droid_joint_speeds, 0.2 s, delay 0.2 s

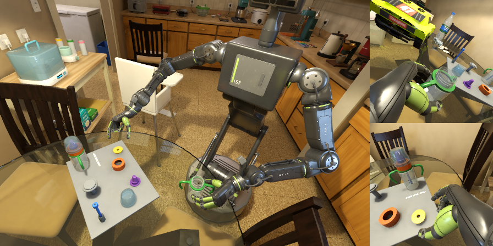R joints 0 62 -19 98 18 -31 110, 516 -416 63, 54 46 -70, 63 -77 -1, 50, tips 15 2 125, 15 91 125, 6 43 74, -10 40 66, -22 39 59. L joints 18 34 -48 98 9 -17 103, 503 45 59, 24 -87 -42, -97 -26 0, 53, tips 15 -13 124, 21 -81 125, 4 -81 125, -12 -78 121, -28 -76 109. Torso joints 423. Base. Camera 855 182 693, -65 -42 -64, -60 80 8

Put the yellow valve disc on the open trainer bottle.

[0.28, -0.34, -0.16, -0.32, -0.11, 0.02, -0.16, 0.57, 0.001, 0.013, 0.000, 0.000, -0.009, 0.000, 0.000, 0.000, 0.000, 0.000, 0.000, 0.000, 0.000, 0.000, 0.000, 0.00, 0.00, 0.00, 0.00, 0.00, 0.00, 0.00, 0.60, 0.000, 0.000, 0.000, 0.000, 0.000, 0.000, 0.000, 0.000, 0.000, 0.000, 0.000, 0.000, 0.000, 0.000, 0.000, 0.000, 0.000, 0.000, 0.00]
